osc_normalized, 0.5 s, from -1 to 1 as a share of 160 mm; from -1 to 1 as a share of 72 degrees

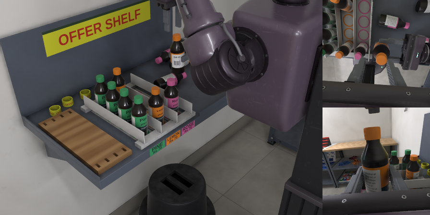R 468 -78 180, -2 100 -4, 100 2 -1, 48. L 475 -60 296, 0 1 -100, 0 -100 -1, 42. Base. Camera -314 784 743, 59 -58 -56, -71 -70 -2

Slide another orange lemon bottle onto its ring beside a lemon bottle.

[0.023, 0.074, 0.021, 0.024, -0.007, -0.002, 0.26, -0.002, 0.000, 0.001, 0.000, 0.000, 0.000, 0.23, 0.000, 0.000, 0.000]
